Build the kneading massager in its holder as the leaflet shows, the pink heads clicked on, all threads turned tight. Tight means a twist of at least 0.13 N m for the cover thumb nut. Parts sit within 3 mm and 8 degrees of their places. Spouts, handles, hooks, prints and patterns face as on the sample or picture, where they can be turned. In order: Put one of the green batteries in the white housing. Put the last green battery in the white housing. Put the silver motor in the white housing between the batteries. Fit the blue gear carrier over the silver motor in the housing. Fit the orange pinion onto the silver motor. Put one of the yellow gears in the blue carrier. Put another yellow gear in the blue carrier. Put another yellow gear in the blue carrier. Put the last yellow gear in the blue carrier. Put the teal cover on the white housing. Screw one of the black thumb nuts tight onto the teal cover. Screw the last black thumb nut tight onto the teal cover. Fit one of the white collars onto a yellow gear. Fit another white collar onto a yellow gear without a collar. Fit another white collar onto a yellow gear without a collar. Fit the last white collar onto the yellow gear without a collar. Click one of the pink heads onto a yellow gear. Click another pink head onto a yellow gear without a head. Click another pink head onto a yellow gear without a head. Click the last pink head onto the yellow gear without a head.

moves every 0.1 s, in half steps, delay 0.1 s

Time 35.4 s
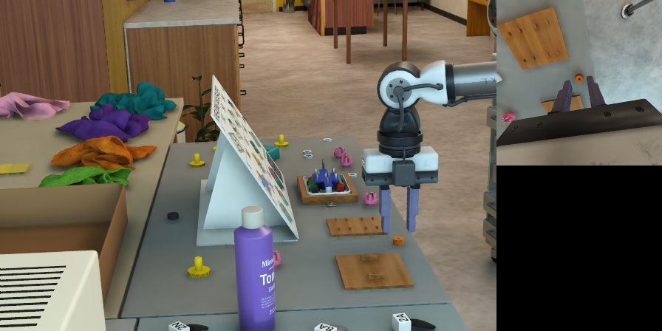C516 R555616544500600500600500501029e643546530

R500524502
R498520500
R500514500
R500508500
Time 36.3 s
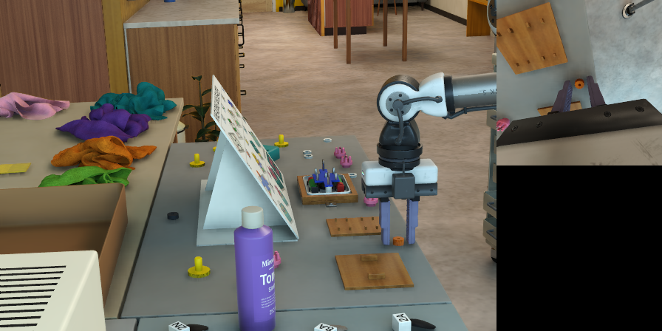C516 R555622545500600500600500501029e642549530

hold
hold
hold
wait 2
R494484513
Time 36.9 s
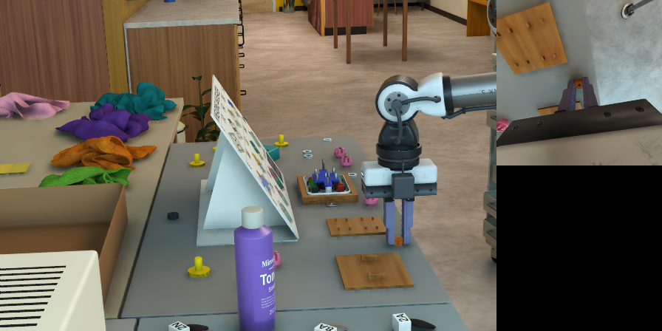C516 R555622545501600500600499501014e642549530

R487470533e487496496
R477464569
R467468597
R461468618
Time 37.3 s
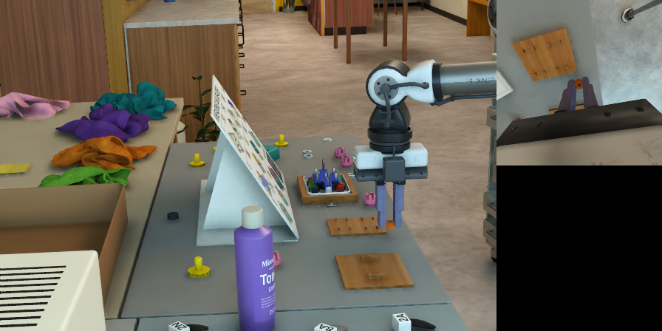C516 R550615557501600500600499501014e635547529

R458468625e406498493
R457468629e392504500
R457470629e384506507
R457470629
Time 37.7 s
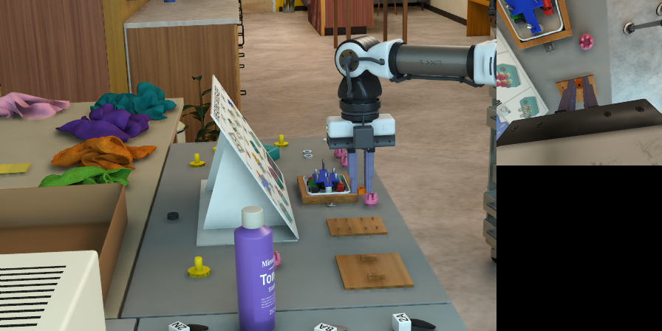C516 R542609583501600500600499501014e614547529

R458474625
R461486618
R464502603
R476522573e428522532
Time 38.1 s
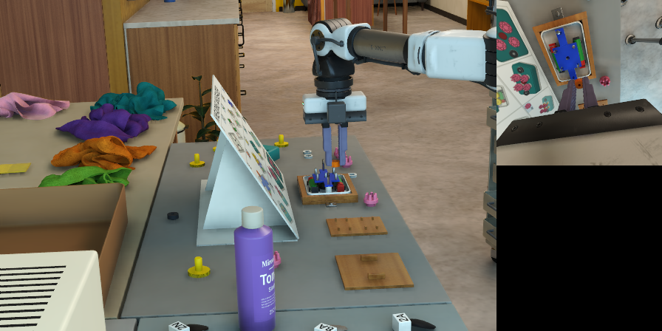C516 R534606607501600500600499501014e589546535

R486534541
R494526515
hold
hold
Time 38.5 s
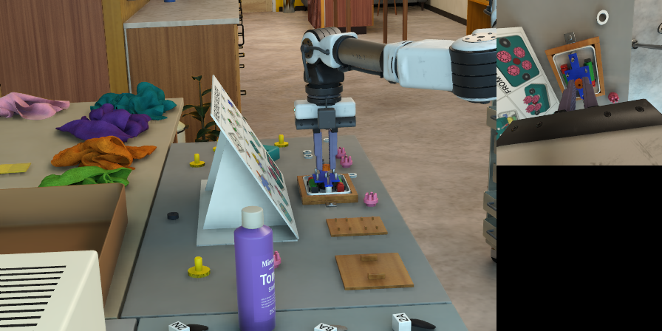C516 R532610612501600500600499501014e584550538

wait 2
R500504500
R500506500
R498510500
R500512500
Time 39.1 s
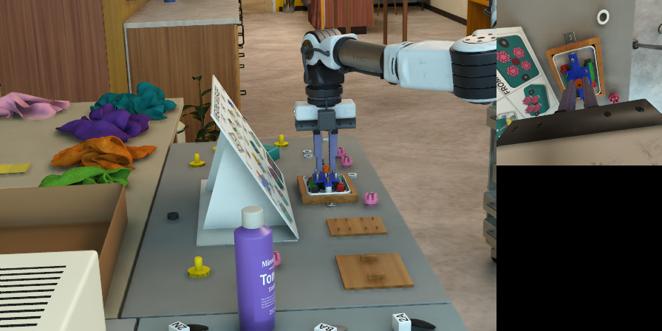C516 R532611612501600500600499501014e584550538

R500512500
R500512498498500500500
R500514500
R500516500
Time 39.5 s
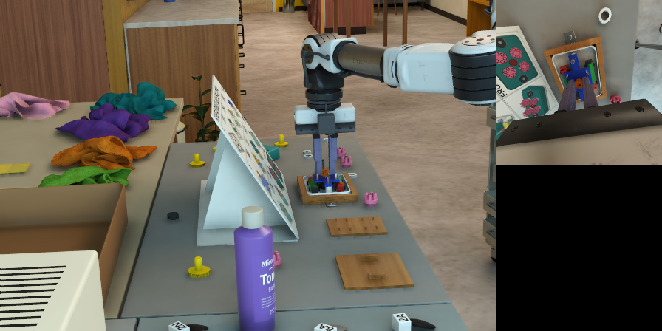C516 R532613612501600499600500501014e584551538

R500516500
R500518500
R500524500
R500528500
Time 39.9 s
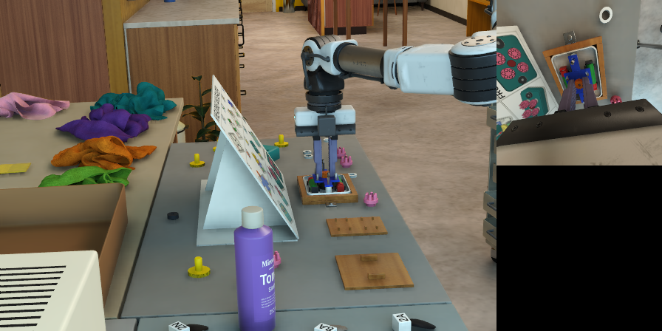C516 R532614612500600499600500501014e583551538

hold
hold
hold
R500514500
R500504500502500500512
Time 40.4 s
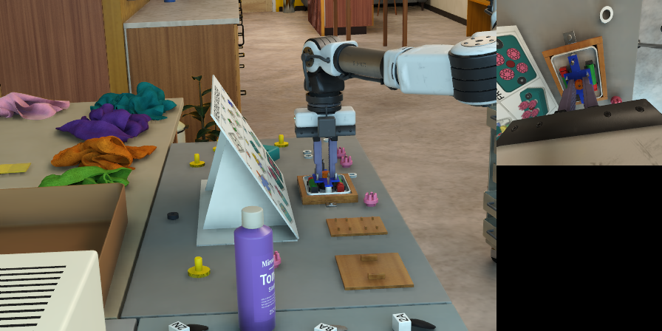C516 R532614612500600499600500501014e583552539

R500502500
R500502500500500500500
hold
hold
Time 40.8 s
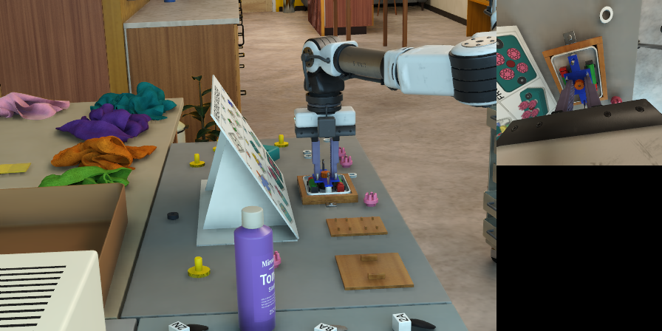C516 R532614612500600500600500501025e584552538

hold
R500498500
R498480502
R496460511
R486452539
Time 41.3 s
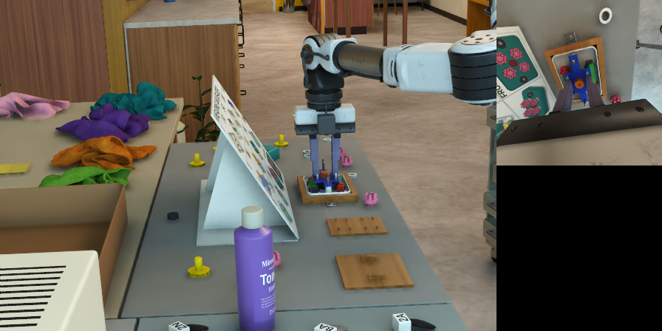C516 R531610613500600500600500501026e583549539

R473462569
R459480596e405498562
R452496611500500500496e398510580
R442506613
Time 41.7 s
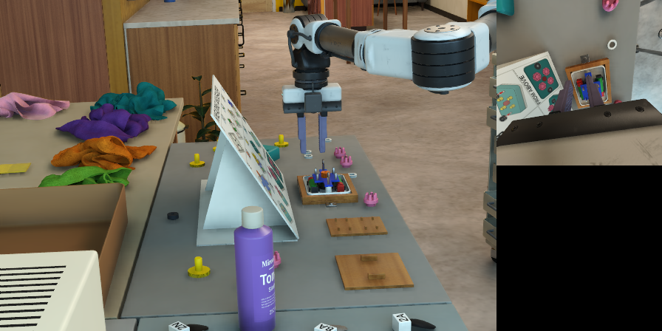C516 R524606630501600499600499501026e565548550

R431506607
R418508595
R407508584
R396510572
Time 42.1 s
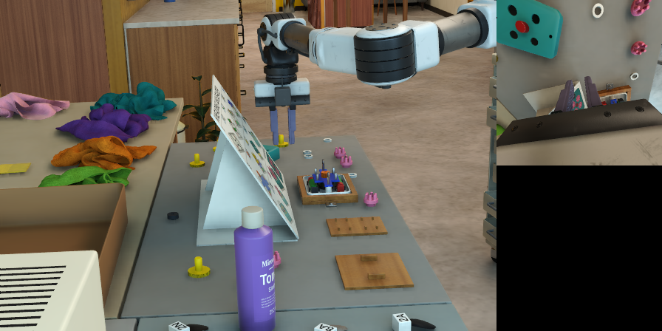C516 R508607650501600499600499501022e548548570

R387508563
R379508551
R375508541502500502500
R379510530
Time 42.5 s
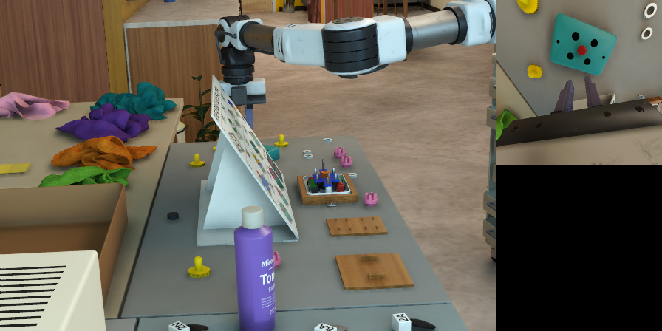C516 R484609662501600499600499501022e538547590

R389512525
R415518516
R445522509
R472518501
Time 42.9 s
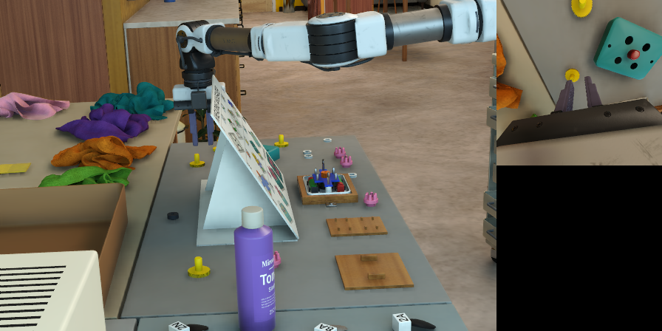C516 R467612666500600500600500501022e535548607

hold
hold
hold
hold
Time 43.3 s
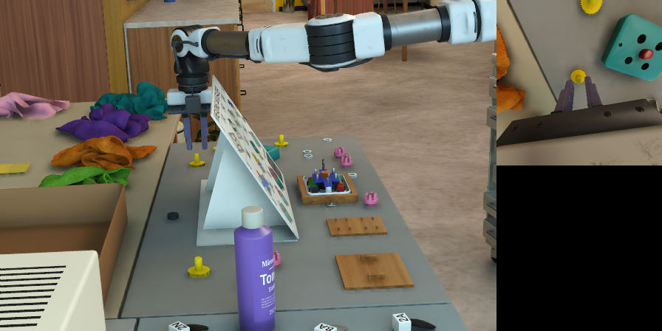C516 R465613666500600500600500501022e535548608

R498512498
R495522497
R498530498
R500526498500500500486
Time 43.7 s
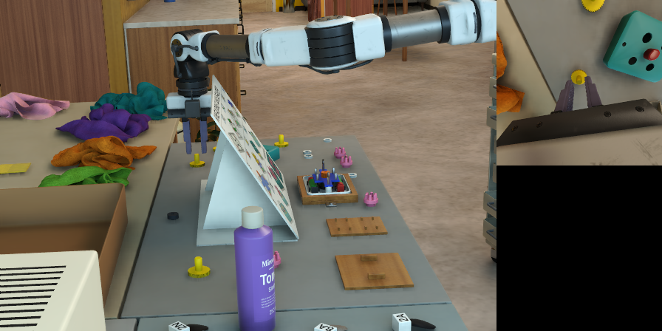C516 R465616665500600500600500501022e535550608

R500518500
R500508500
hold
hold
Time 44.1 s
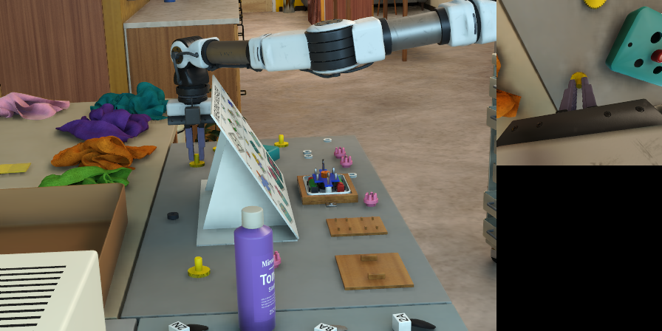C516 R465619665500600500600500501010e535551609

hold
R500502500500500500496
hold
R500502500500500500504
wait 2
R510480496
R527460493e504488461
R562452486500502500500e510488427
